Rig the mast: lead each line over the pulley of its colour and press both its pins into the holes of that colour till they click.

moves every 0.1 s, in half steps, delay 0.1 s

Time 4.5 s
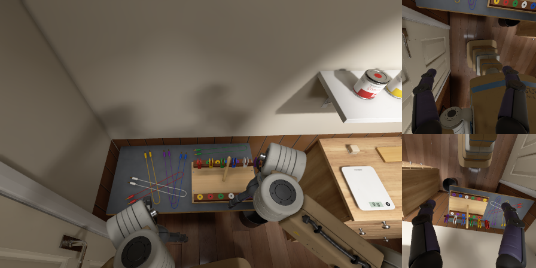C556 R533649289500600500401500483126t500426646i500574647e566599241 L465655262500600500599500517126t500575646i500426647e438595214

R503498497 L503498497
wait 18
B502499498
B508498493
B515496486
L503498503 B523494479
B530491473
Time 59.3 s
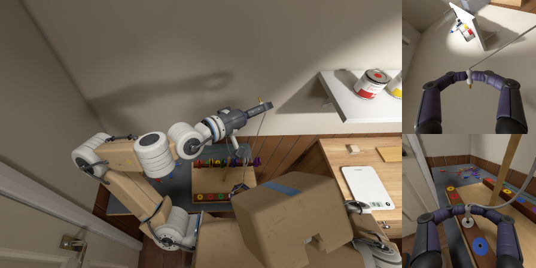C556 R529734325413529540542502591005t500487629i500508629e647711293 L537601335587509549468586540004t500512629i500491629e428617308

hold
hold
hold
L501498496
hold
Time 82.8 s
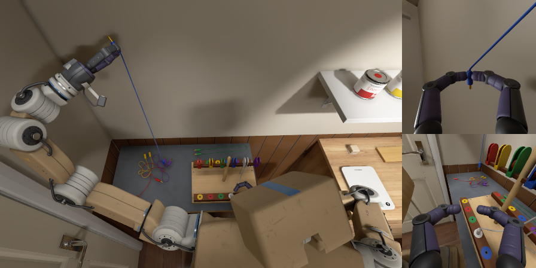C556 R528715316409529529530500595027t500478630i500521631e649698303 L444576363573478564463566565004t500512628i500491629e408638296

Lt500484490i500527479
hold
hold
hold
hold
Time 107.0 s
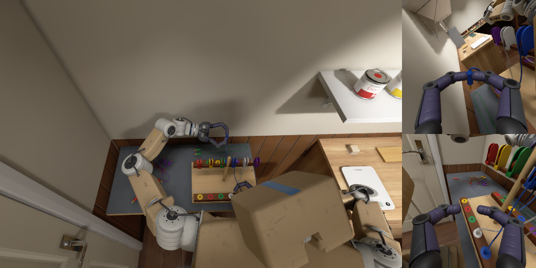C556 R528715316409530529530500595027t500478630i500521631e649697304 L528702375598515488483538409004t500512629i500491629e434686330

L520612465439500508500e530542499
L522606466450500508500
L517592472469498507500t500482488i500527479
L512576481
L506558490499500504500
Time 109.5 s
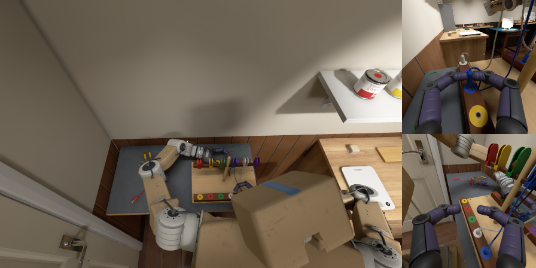C556 R528715316409530529530500595027t500478630i500521631e649697303 L532737368597515482482501402004t500512629i500491629e445698330

L494502498
L496506499500500500500
L499508497
L501512496
L501514498
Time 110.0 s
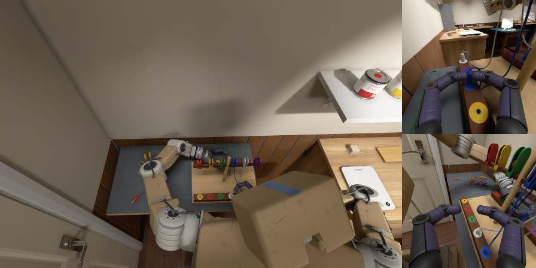C556 R528715316409530529530500595027t500478630i500521631e649697303 L532739368597515482482501402004t500512629i500491630e446698331

L499516497
L499520497
L499522497
L499516497
hold
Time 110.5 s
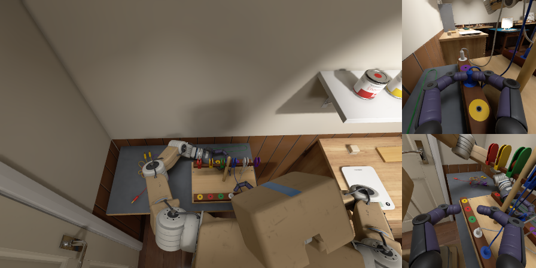C556 R528715316409530529530500595027t500478630i500521631e649697303 L532741368597514482482502402004t500512629i500491630e448699331

hold
L499508497
L499502497
L499500497
hold
R500496496
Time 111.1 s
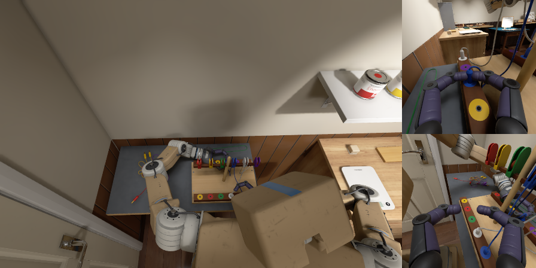C556 R528716316409530529530500595027t500478630i500521631e649697303 L532741368597515482482501402004t500512629i500491630e447699331

hold
L499500497
L501498498t500488492i500520486
L501494498t500500498i500503496
Lt500509502i500489501
Lt500510502i500487501
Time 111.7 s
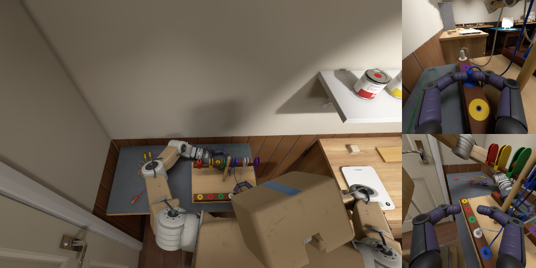C556 R528715316409530529530500595027t500478630i500521631e649697304 L532740368597515482482501402007t500514629i500490629e447699331

Lt500510502i500487502
L500494496t500504500i500494501
L493480497t500500499i500499500
L484462498
L466446499504500501500t500499500
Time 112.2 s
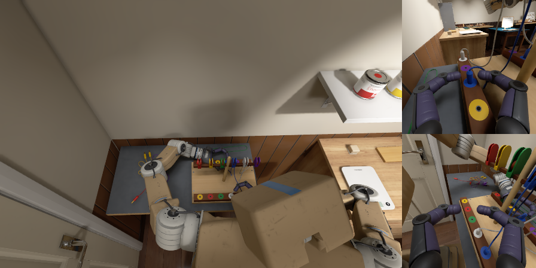C556 R528715316409529529530500595027t500478630i500521631e649697304 L531738368597515482482501402028t500523630i500478631e444698330

L450440502510502502500
L433446501530508512500
L423456500552516521500
L416468499565520530500
L419482498567522533500
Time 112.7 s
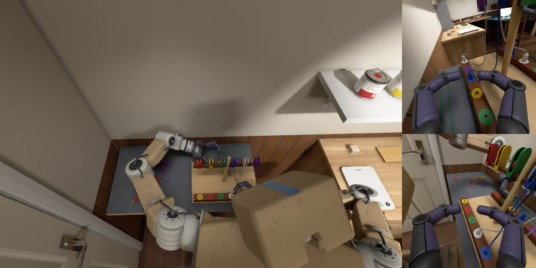C556 R528715316409530529530500595027t500478630i500521631e649697303 L515726369594530482474525407027t500522630i500478631e430683328

L422490497566526535500
L426494497564530534500
L431496496561534535500
L431496496560536534500e481444488
L429498500559538536500
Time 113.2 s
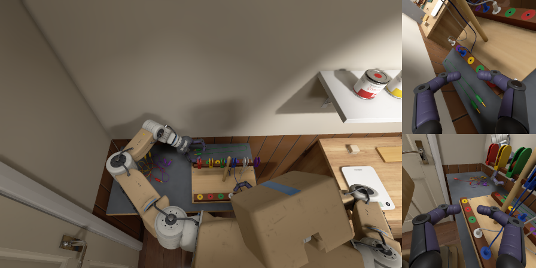C556 R528715316409530529530500595027t500478630i500521631e649697303 L494726370575565489442558442027t500522630i500478631e421667324

L428502502555542539500
L432506503550546541500
L432506508545548544500
L432510510540550546500
L433514512534550550500e516460513
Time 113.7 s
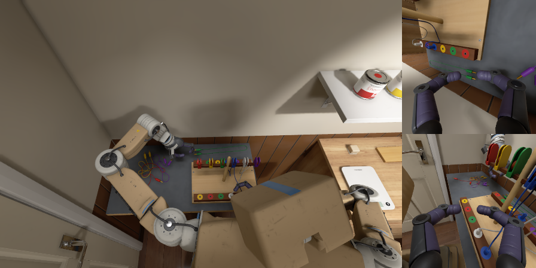C556 R528715316409530529530500595027t500478630i500521631e649697303 L474728372545589501411545498027t500522630i500479631e419659322

L434522515525550551500e524456520
L432530518521548551500e529468524
L443542514514540542500e530494527
Re501494503 L457550511507530531500e525508525
L477548504502518518500
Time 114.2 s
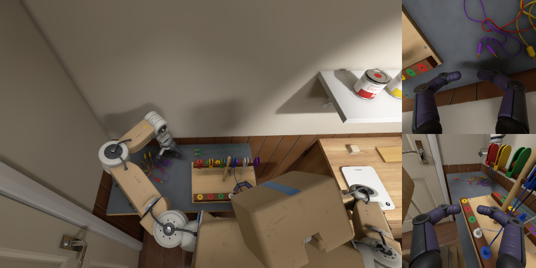C556 R528715316409530529530500595027t500478630i500521631e649697303 L457737376509599508409505541027t500522630i500479631e424653327

L491536501
L501518498
hold
hold
hold
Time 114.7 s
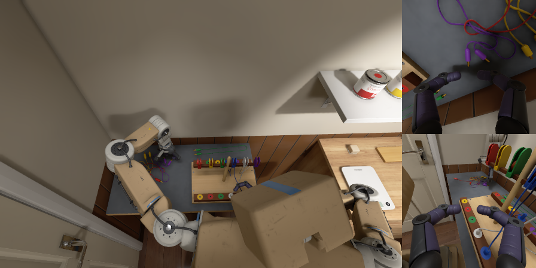C556 R528715316409530529530500595027t500478630i500521631e649697304 L454744376504600507411501546027t500522630i500479631e425656328

L506514500502498501500
L509532506502496501500
L507544505
L504542500
L494532483
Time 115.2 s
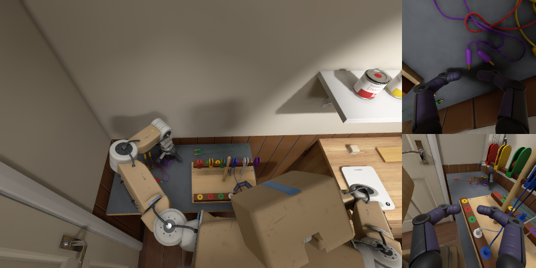C556 R528715316409530529530500595027t500478630i500521631e649697304 L455753378504600508410500544027t500522630i500479631e427660330

L487516467
L481504456
L481498451
L480498453
L481496460
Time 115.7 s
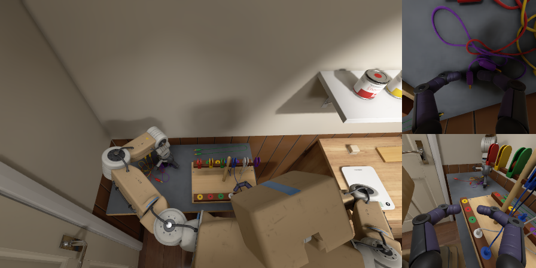C556 R528715316409530529530500595027t500478630i500521631e649697304 L450755368504600508410500544027t500522630i500479631e420661323

L492494482
L506492507
L515490521
L516492524
L510500517
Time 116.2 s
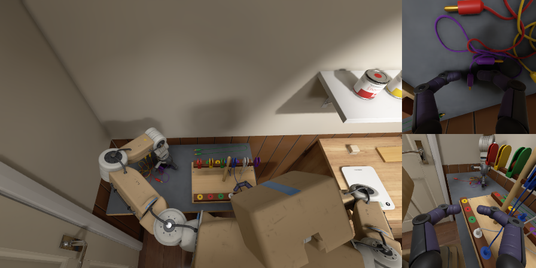C556 R528715316409530529530500595027t500478630i500521631e649697304 L451754369504600508410500545027t500522630i500479631e420661324

L505506509
L502506501
hold
hold
hold
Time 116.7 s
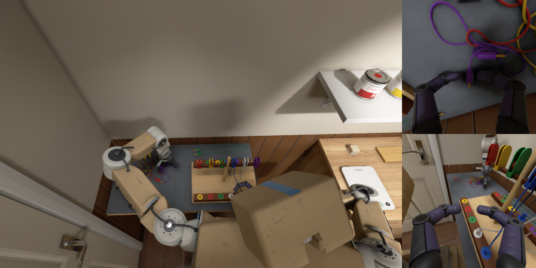C556 R528715316409530529530500595027t500478630i500521631e649697304 L452755370504600508410500544027t500522630i500479630e422662325

hold
hold
L500498496t500496500i500505500
L498498495499498502500
Lt500496500
L500498496t500497500i500504500
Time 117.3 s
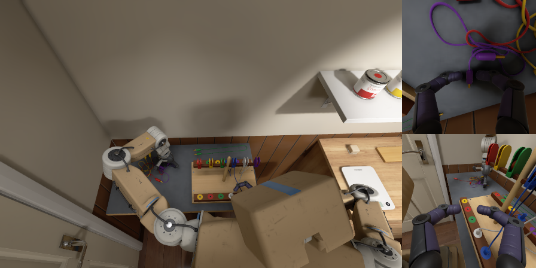C556 R528715316409530529530500595027t500478630i500521631e649697304 L451755370503600508410500544020t500519630i500483630e422662325

Li500504500
Lt500497501i500504501
L501498498t500497501i500504501
Lt500497500i500504500
Lt500496500i500505500
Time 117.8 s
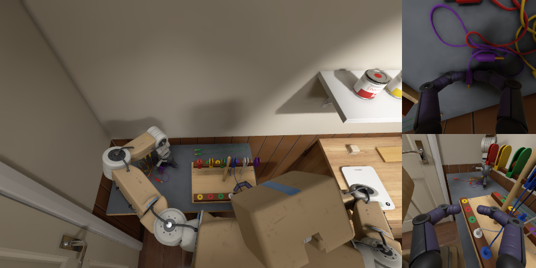C556 R528715316409530529530500595027t500478630i500521631e649697304 L451755370503600508410500544010t500515630i500488631e422662325

Lt500498499i500505498
Lt500491494i500515490
Lt500485489i500524481
Lt500483487i500526479
Lt500482488i500526480
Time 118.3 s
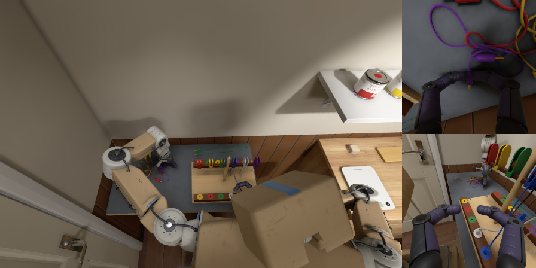C556 R528715316409530529530500595027t500478630i500521631e649697304 L451756370503600508410500544005t500512628i500491629e422662325

L501494496t500483489i500526481
L501488496
L501478498i500527480e502484501
L501462498
L501444496501500498500
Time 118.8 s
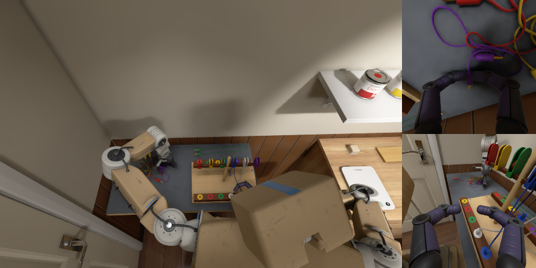C556 R528715316409530529530500595027t500478630i500521631e649697304 L451753370503600508410500544004t500511628i500491629e421659324

L500424494506496491500
L497406490511492483500
L494386487519488473500
L492372482526486467500
L490366477533482461500
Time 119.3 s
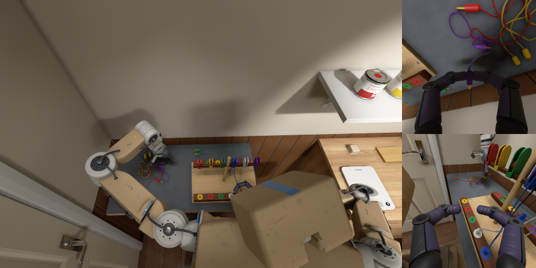C556 R528715316409529529530500595027t500478630i500521631e649697304 L450730369516597519408508538004t500511628i500491629e409655307

L491360475538480457500
L489360474541480456500
L489362472543482457500
L491362473545484457500
L491362473545488462500
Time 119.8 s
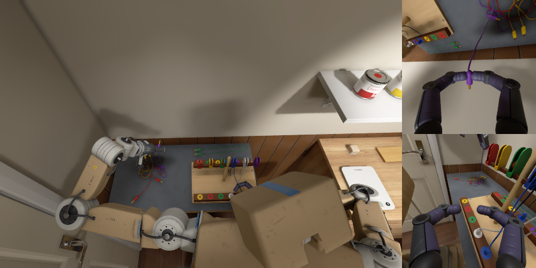C556 R528715316409530529530500595027t500478630i500521631e649697304 L447694363542572556409530530004t500511628i500491629e400668277

L491360475543490468500
L491356475542492469500
L492360477539496472500
L493360480536500473500
L493362484532504474500
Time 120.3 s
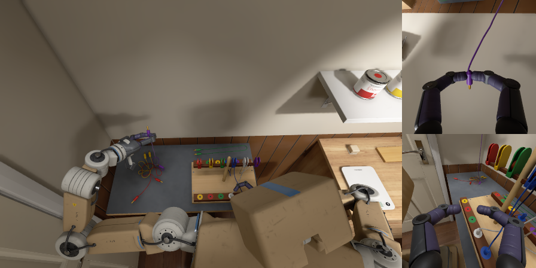C556 R528715316409530529530500595027t500478630i500521631e649697304 L445658358552534579417542536004t500511628i500491629e401675268

L496358488528506472500
L499360491522508472500e496474537
L500356494518510471500e497464546
L501356496515510472500e497450551
L501360498512510470500
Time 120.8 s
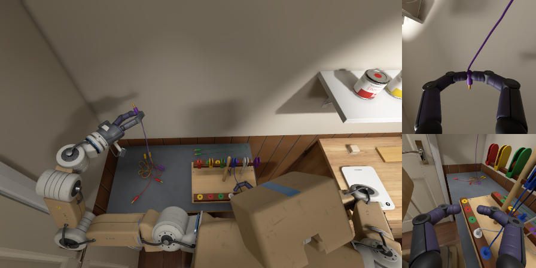C556 R528715316409530529530500595027t500478630i500521631e649697304 L444622356561504579431552551004t500511628i500491629e400666277

L501360498510514470500
L501368498506516468500
L503380499502518467500
L502396501500518468500
L500416500497520471500
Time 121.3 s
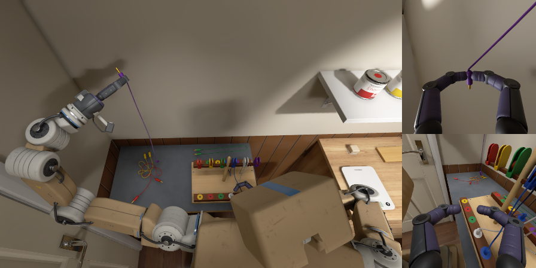C556 R528715316409530529530500595027t500478630i500521631e649697304 L444588356570482569456565561004t500511628i500491629e403651290

L501434498494522472500
L501454498492522476500
L501472498493520480500
L501484498494512487500
hold
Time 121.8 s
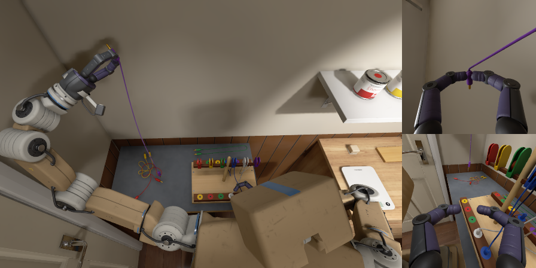C556 R528715316409530529530500595027t500478630i500521631e649697304 L444576356577470557483576563004t500511628i500491629e405646294

hold
hold
hold
hold
hold
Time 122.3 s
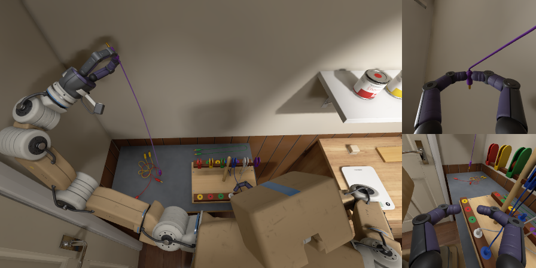C556 R528715316409530529530500595027t500478630i500521631e649697304 L444575356576470557484577562004t500511628i500491629e405646294

L504498495
hold
hold
hold
hold
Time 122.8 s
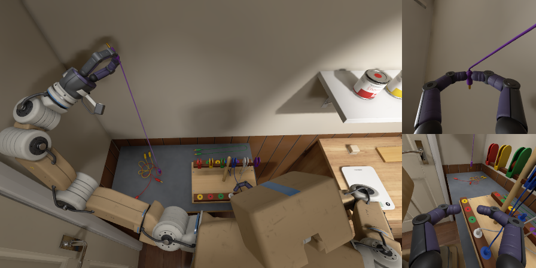C556 R528715316409530529530500595027t500478630i500521631e649697304 L444576356576470557483577562004t500511628i500491629e405646294

hold
hold
hold
hold
hold
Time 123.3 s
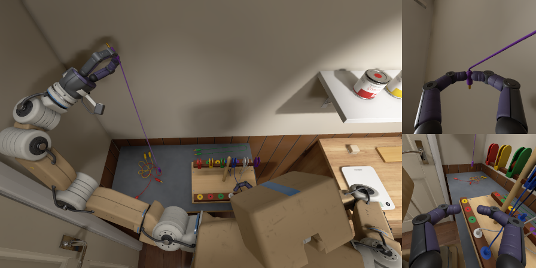C556 R528715316409530529530500595027t500478630i500521631e649697304 L444576356576470557483576562004t500511628i500491629e405646294

hold
hold
hold
hold
Lt500484490i500527479
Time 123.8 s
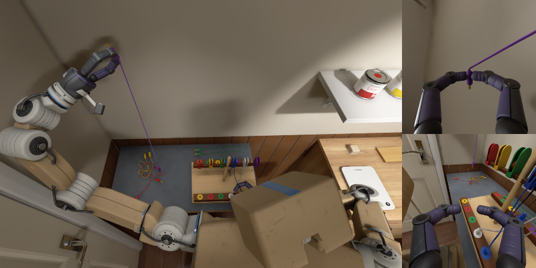C556 R528715316409530529530500595027t500478630i500521631e649697304 L444576356576470557483576562004t500511628i500491629e405646294

hold
hold
hold
hold
hold
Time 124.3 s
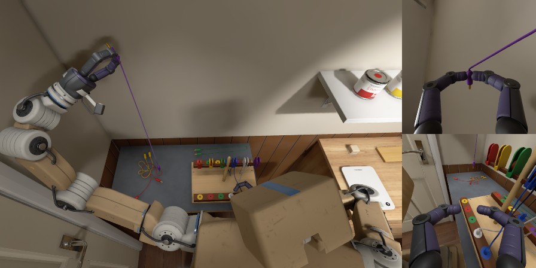C556 R528715316409530529530500595027t500478630i500521631e649697304 L444576356576470557483576562004t500512629i500491629e405646294

hold
hold
hold
hold
hold
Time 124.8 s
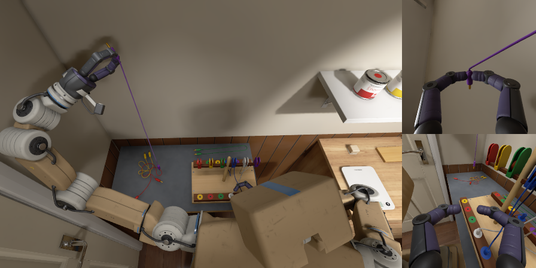C556 R528715316409530529530500595027t500478630i500521631e649697304 L444576356576470557483576562004t500512629i500491629e405646294

hold
hold
hold
hold
hold
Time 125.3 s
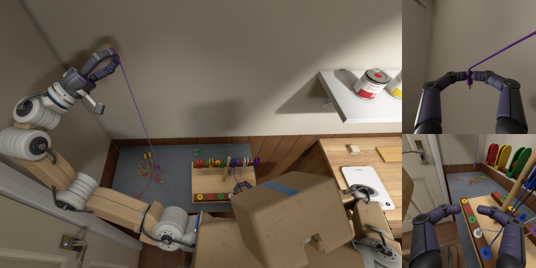C556 R528715316409530529530500595027t500478630i500521631e649697304 L444576356576470557483576562004t500512629i500491629e405646294

hold
hold
hold
hold
hold
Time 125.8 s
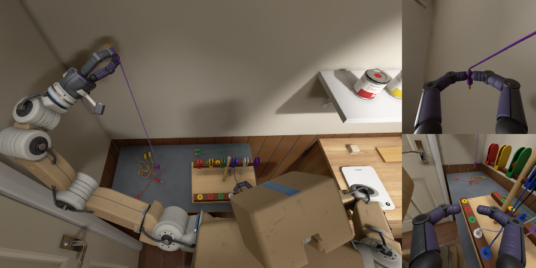C556 R528715316409530529530500595027t500478630i500521631e649697304 L444576356576470557483576562004t500512629i500491629e405646294

hold
hold
hold
hold
hold
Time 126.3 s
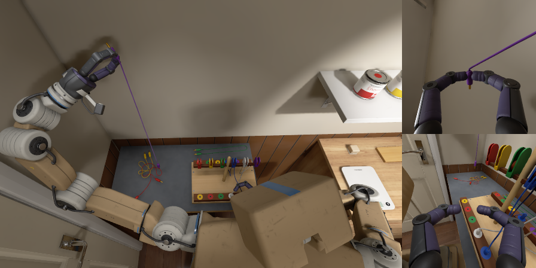C556 R528715316409530529530500595027t500478630i500521631e649697304 L444576356576470557483576562004t500512629i500491629e405646294

L510496491497504501500
L520496487497508501500
L537496476498512506500
L550496466496514509500
L562494458497518512500
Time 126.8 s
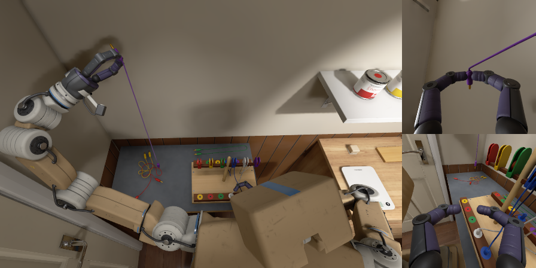C556 R528715316409530529530500595027t500478630i500521631e649697304 L449576353580473553485577562004t500512629i500491629e406644295

L574496454496520516500e509478504
L577496453496522516500e510474506
L576496450494522515500
L576496450492522516500
L577496451492524516500
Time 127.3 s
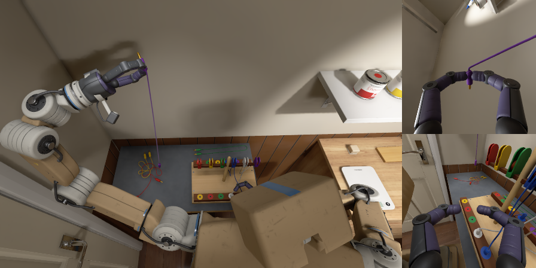C556 R528715316409530529530500595027t500478630i500521631e649697304 L467575342591486538487578561004t500512629i500491629e409637297

L577494451492524516500
L577494453491522518500
L576494450491522518500
L578496449489522517500
L577496451489522517500
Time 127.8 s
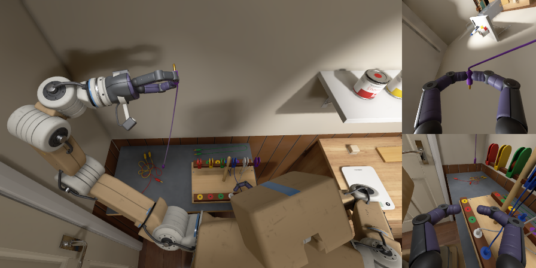C556 R528715316409530529530500595027t500478630i500521631e649697304 L487575329598503520486582556004t500512629i500491629e417626302

L574496454492520516500
L566496459490516513500
L553496465491514512500
L533496476493510508500
L519496486494506504500
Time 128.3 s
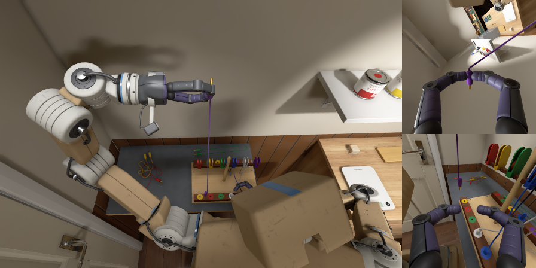C556 R528715316409529529530500595027t500478630i500521631e649697304 L503575319599516504484584551004t500512629i500491629e425618304

L509498493
hold
hold
hold
hold
